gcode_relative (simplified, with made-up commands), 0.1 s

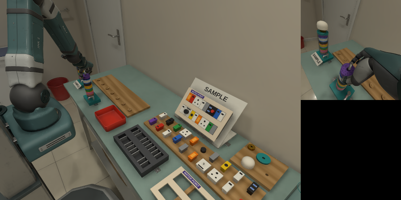R 425 357 188, -9 38 -92, 97 23 0, 28, tips 15 17 124, 15 76 126, 6 44 63. Base. Camera -14 -659 718, 58 58 -58, 70 -71 -1

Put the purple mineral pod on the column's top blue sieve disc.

G91 G1 X0.5 Y0.1 Z-0.6 A0.0 B0.0 C0.0 S28.4
M100 (thumb) 0.0 -3.1 0.0
M100 (index) 0.0 3.2 0.1
